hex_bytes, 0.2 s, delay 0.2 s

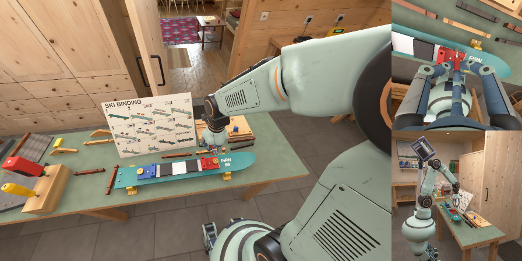R 73 515 307, 1 100 0, 100 -1 -7, 10, tips 0 -12 146, 12 7 146, -11 7 146. Base. Head -9 52. Camera 678, 0 78 62, 100 0 0

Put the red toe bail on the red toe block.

71F74F7DE80F804916FFF8007CE81D83F8238327B9822831800800800800800
